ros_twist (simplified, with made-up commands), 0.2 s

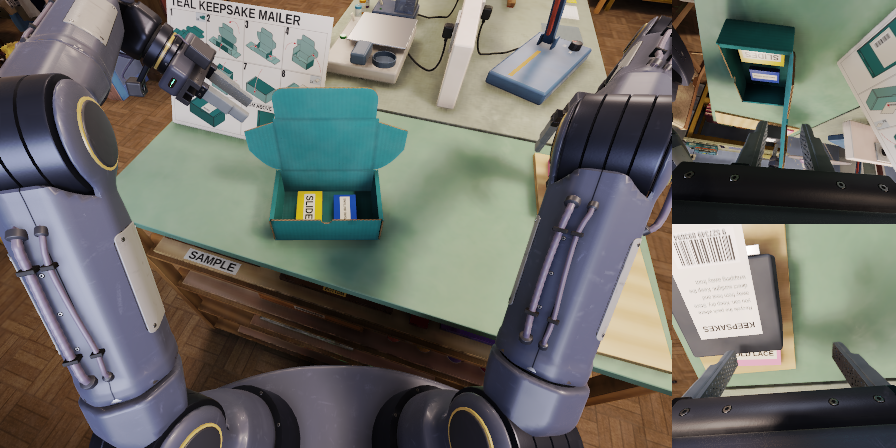R 559 -483 117, 13 -4 -99, 30 95 0, 110. L 546 164 230, -1 -71 -70, 100 1 -3, 37. Base. Head 0 54. Camera 46 0 576, 58 0 -81, 0 -100 0

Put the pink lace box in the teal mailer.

right_twist: {linear: {x: 0.052, y: -0.225, z: -0.002}, angular: {x: 0.01, y: -0.01, z: -0.22}}
right_gripper: {position: 0.110}
left_twist: {linear: {x: 0.000, y: 0.000, z: 0.000}, angular: {x: 0.00, y: 0.00, z: 0.00}}
left_gripper: {position: 0.037}
cmd_vel: {linear: {x: 0.000, y: 0.000}, angular: {z: 0.00}}
head: {pan: 0.00, tilt: 0.00}
